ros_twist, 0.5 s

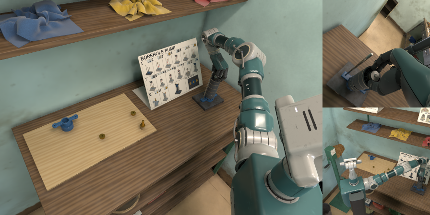R 123 -730 184, 0 0 -100, -81 59 0, 27, tips 16 26 124, 23 67 125, 6 68 125, -10 40 66, -22 40 58. Base. Camera 340 259 886, 4 -69 -72, -98 -18 12

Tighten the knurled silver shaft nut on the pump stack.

twist: {linear: {x: 0.003, y: 0.001, z: 0.003}, angular: {x: 0.00, y: 0.00, z: 1.29}}
gripper: {position: 0.029}
thumb: {thumb_x: 0.000, thumb_y: 0.000, thumb_z: 0.000}
index: {index_x: 0.000, index_y: 0.003, index_z: 0.001}
middle: {middle_x: 0.000, middle_y: 0.000, middle_z: 0.000}
ring: {ring_x: 0.000, ring_y: 0.000, ring_z: 0.000}
little: {little_x: 0.000, little_y: -0.002, little_z: 0.002}
cmd_vel: {linear: {x: 0.000, y: 0.000}, angular: {z: 0.000}}
